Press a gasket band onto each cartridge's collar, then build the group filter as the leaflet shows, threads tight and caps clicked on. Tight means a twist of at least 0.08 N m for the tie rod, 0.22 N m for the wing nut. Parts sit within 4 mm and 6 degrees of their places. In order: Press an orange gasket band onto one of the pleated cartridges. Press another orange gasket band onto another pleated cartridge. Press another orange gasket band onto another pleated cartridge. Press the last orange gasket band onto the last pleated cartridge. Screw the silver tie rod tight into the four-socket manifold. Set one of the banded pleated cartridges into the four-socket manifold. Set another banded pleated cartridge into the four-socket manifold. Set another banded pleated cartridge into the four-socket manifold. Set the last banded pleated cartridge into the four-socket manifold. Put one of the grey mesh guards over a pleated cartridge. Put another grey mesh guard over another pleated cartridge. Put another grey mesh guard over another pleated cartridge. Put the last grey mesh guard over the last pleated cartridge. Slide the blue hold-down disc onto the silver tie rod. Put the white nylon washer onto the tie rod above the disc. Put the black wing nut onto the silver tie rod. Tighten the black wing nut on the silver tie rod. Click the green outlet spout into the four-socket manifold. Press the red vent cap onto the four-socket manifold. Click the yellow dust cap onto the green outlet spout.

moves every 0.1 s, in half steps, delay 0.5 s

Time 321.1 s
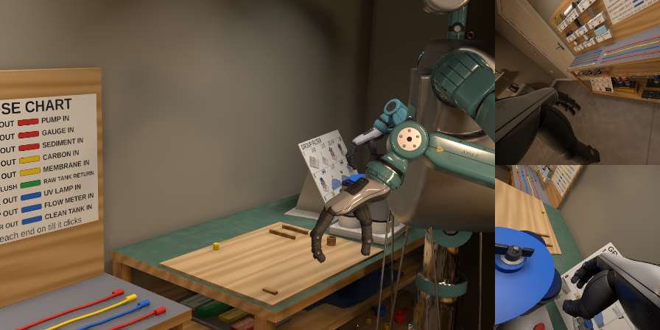C512 R598622791498600500400498508033t515523625i524571625m506571625e640597729 L542604520500600500594500534077t515499624i524407626m507407626e635569515

R405500441e450508470
R407500440500502500500e463504479
R407500439e473502488
R407500439500502500500e475500497
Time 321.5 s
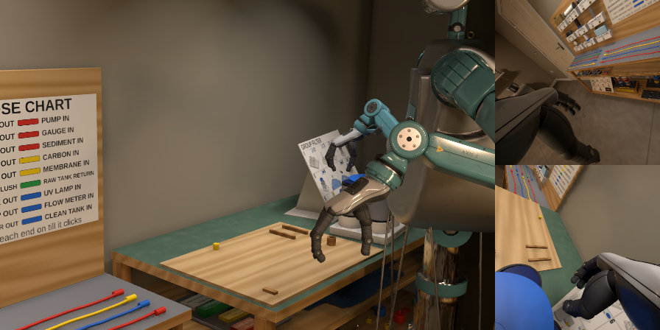C512 R578622779498600500400498510033t515523625i524571625m506571625e632601722 L542604520500600500594500534077t515499624i524407626m507407626e635569515

R407500439e469498499
R405500441498502500500e460496494
R405500441498502500500e459492499
R407500439500502502500e454490498
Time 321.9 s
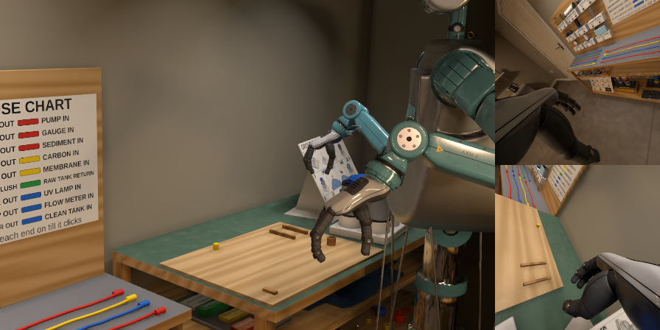C512 R561622768499600500401499511033t515523625i524571625m506571625e622603716 L542604520500600500594500534077t515499624i524407626m507407626e635569515

R407500440500502502500e456488504
R407500439500502500500e447484499
R407500440500502500500e444480504
R409504440e442478496
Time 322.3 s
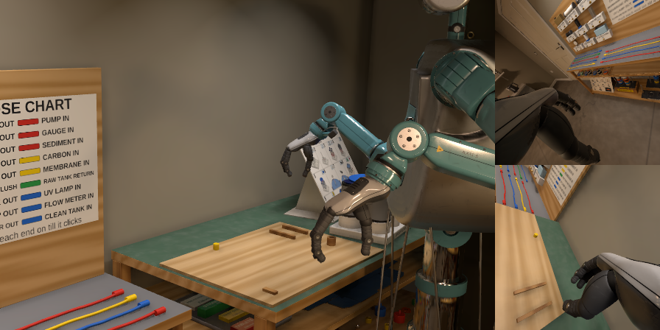C512 R538622754500600500401500513033t515523625i524570625m506571625e615603715 L542604520500600500594500534077t515499624i524407626m507407626e635569515

R417520447500502502500e451478499
R426540453500504502500e458480495
R452570469e480488502
R476588483498502500500e496498499
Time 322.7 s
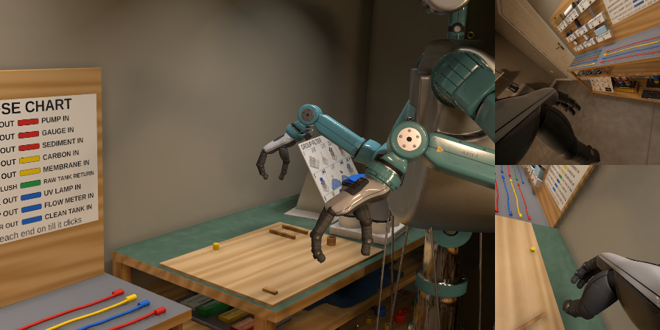C512 R519622741500600500401500514033t515523625i524570625m506571625e605600716 L542604520500600500594500534077t515499624i524407626m507407626e635569515

R493584495
R500564498
R502534500
hold
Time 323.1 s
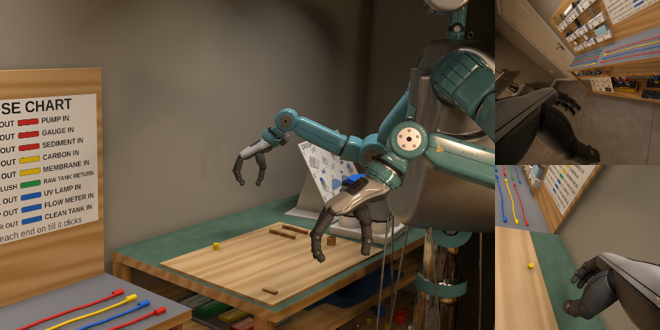C512 R501626730500600501401500516033t515523625i524570625m506571625e593595715 L542604520500600500594500534077t515499624i524407626m507407626e635569515

R500502502
hold
hold
B502504500
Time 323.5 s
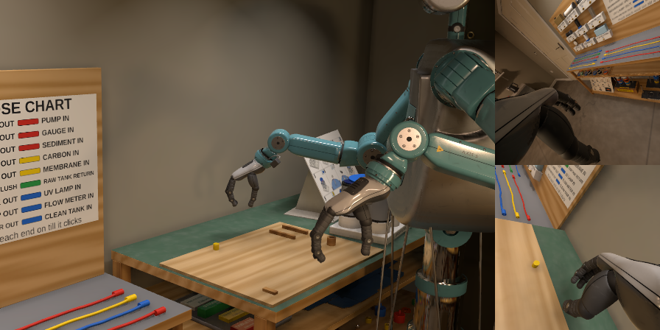C512 R498640728500600500401500517033t515523625i524570625m506571625e593595714 L542604520500600500594500534077t515499624i524407626m507407626e635569515

B508514500
B517528500
B523539500
B526544500
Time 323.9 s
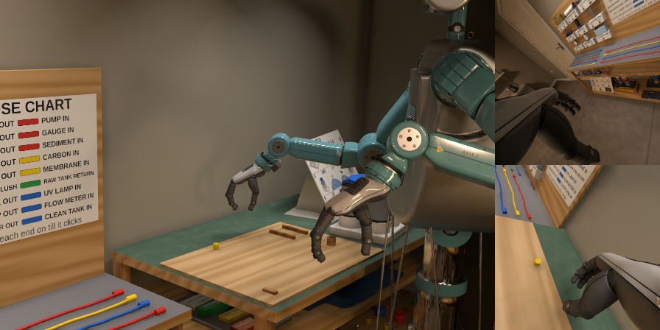C512 R498643728500600500401500517033t515523625i524570625m506571625e593595714 L542604520500600500594500534077t515499624i524407626m507407626e635569515

B525542500
B520534500
R503500503 B512520500
hold
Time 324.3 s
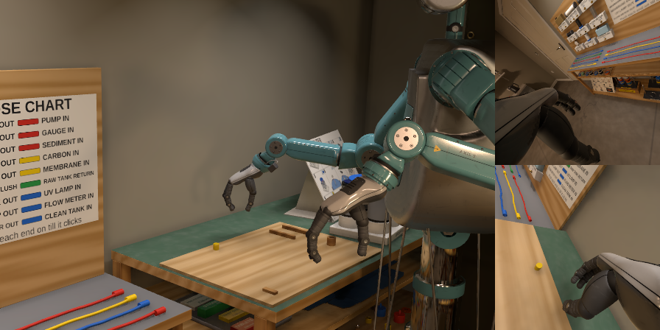C512 R496643725500600500401500517033t515523625i524570625m506571625e589595709 L540604517500600500594500534077t515499624i524407626m507407626e631569510

hold
hold
hold
hold
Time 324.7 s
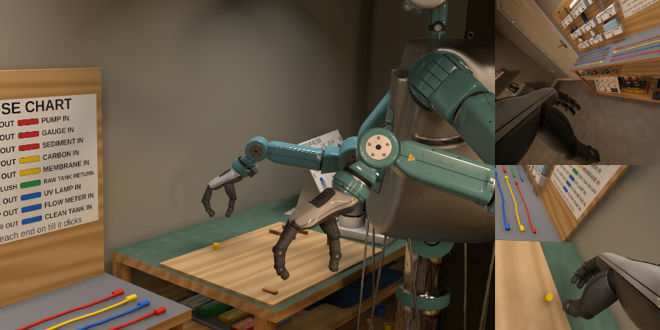C512 R481643708500600500401500517033t515523625i524570625m506571625e575595693 L525605500500600501594500534077t515499624i524407626m507407626e618569494

hold
hold
R500528500
R499558496e497496507
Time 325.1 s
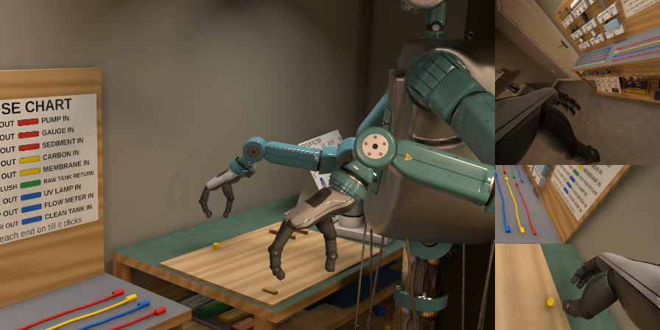C512 R479643706500600500401500517033t515523625i524570625m506571625e574595692 L523604498500600500594500534077t515499624i524407626m507407626e616569493

R499572496e495496507
R500568502e492496500
R500544500e492498493
Re497498497
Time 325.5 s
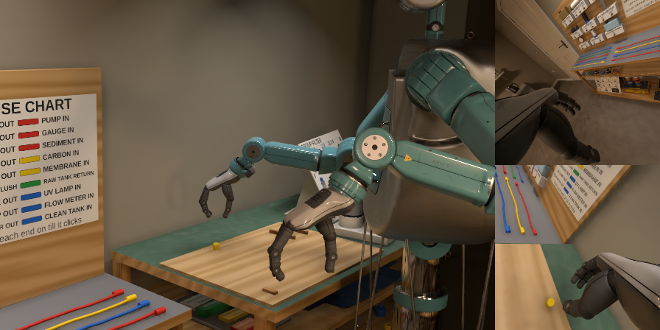C512 R479643706500600500401500517033t515523625i524570625m506571625e574595692 L523604498500600500594500534077t515499624i524407626m507407626e616569493

hold
R502500500500502500500
hold
hold
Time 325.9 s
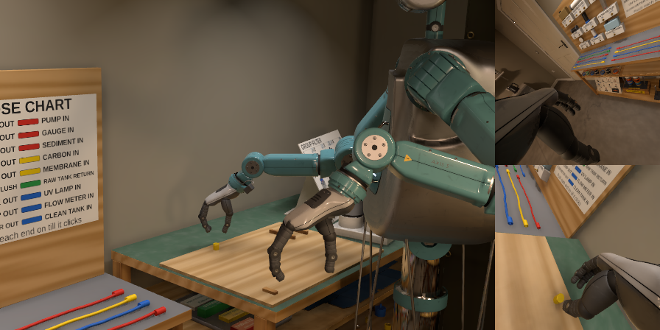C512 R479656705500600500401500517033t515523625i524570625m506571625e573595692 L523604498500600500594500534077t515499624i524407626m507407626e616569493

hold
R500518500
R500538500
R500544498
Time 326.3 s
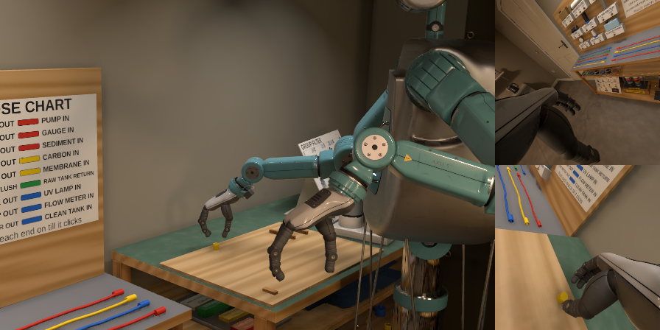C512 R479658705500600500402500518033t515523625i524570625m506571625e572594692 L523604498500600500594500534077t515499624i524407626m507407626e616569493

R500538500
R500522500
hold
hold
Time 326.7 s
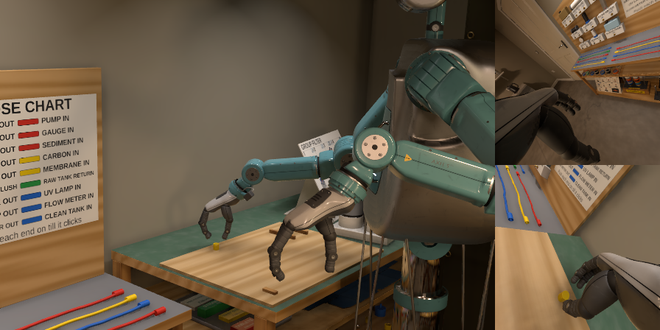C512 R479659705500600500402500518033t515523625i524570625m506571625e572594692 L523604498500600500594500534077t515499624i524407626m507407626e616569493

R500500500t500503500i500497500m500497500
Rt500506500i500495500m500495500
Ri500495500m500495500
Rt500505500i500495500m500495500
